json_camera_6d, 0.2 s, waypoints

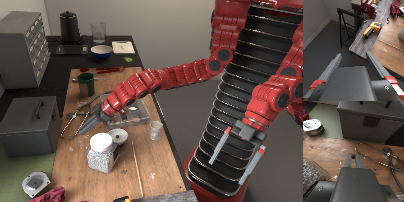R -274 117 863, -75 61 24, -23 -59 77, 12. L 211 192 603, -49 87 5, -73 -44 53, 80. Camera 1489, 7 -81 -58
{"right": {"position": [-0.274, 0.117, 0.863], "rotation": [-0.615, -0.528, -0.585, -0.231, -0.589, 0.775], "gripper": 0.012}, "left": {"position": [0.211, 0.192, 0.603], "rotation": [-0.478, -0.226, -0.849, -0.728, -0.440, 0.526], "gripper": 0.080}}

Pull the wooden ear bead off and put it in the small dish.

{"right": {"position": [-0.236, 0.118, 0.867], "rotation": [-0.596, -0.431, -0.678, -0.407, -0.566, 0.717], "gripper": 0.009}, "left": {"position": [0.211, 0.192, 0.603], "rotation": [-0.478, -0.227, -0.848, -0.727, -0.439, 0.527], "gripper": 0.080}}
